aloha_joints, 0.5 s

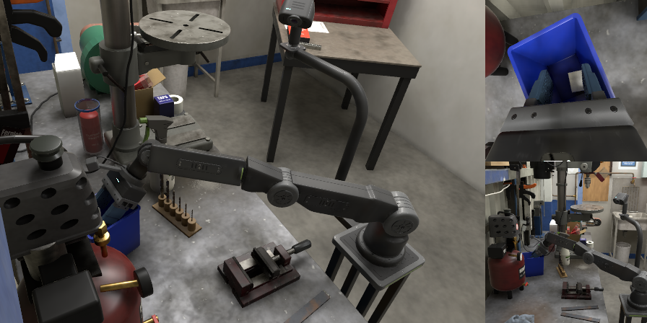R joints 30 73 10 27 62 140, 650 -345 130, 69 6 -72, 8 -100 0, 50. Camera 778 350 839, -47 -63 -62, -85 52 11
[0.528, 1.276, 0.172, 0.472, 1.073, 2.438, 0.53]

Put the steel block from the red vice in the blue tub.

[0.543, 1.039, 0.414, 0.483, 1.075, 2.420, 0.74]
